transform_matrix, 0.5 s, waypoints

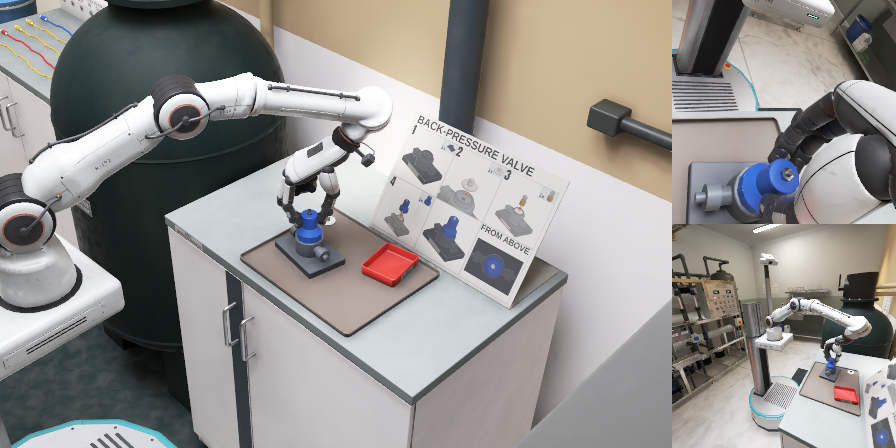R 605 -227 971, 0 -1 -100, -72 70 -1, 28, tips 22 40 176, 33 91 177, 8 88 178, -14 57 87, -30 57 78. Camera -477 -1286 2055, 60 54 -59, 68 -73 2
matrix: -0.698 -0.716 0.003 0.605 -0.716 0.698 -0.008 -0.227 0.004 -0.008 -1.000 0.971; gripper: 0.028; thumb: 0.022 0.040 0.176; index: 0.033 0.091 0.177; middle: 0.008 0.088 0.178; ring: -0.014 0.057 0.087; little: -0.030 0.057 0.078

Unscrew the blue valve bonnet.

matrix: -0.082 -0.997 0.008 0.605 -0.996 0.081 -0.021 -0.227 0.020 -0.010 -1.000 0.971; gripper: 0.012; thumb: 0.023 0.074 0.164; index: 0.031 0.073 0.172; middle: 0.008 0.070 0.169; ring: -0.014 0.059 0.080; little: -0.031 0.059 0.072
